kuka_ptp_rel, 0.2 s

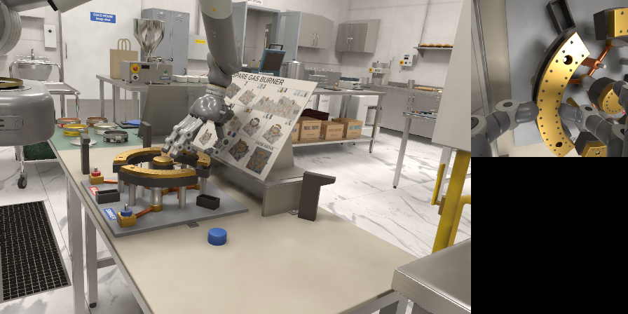R joints 9 57 43 91 -55 71 -158, 561 207 120, -23 -1 -97, -97 -6 23, 24, tips 0 -26 158, 30 95 176, 0 21 161, -30 95 176. Torso joints 843. Base. Camera 123 -740 405, 49 83 -27, 87 -49 8

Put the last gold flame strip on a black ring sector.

PTP_REL {A1 -0.24, A2 0.49, A3 -0.23, A4 -0.28, A5 -0.12, A6 -0.27, A7 0.14}
GRIP(9.3)
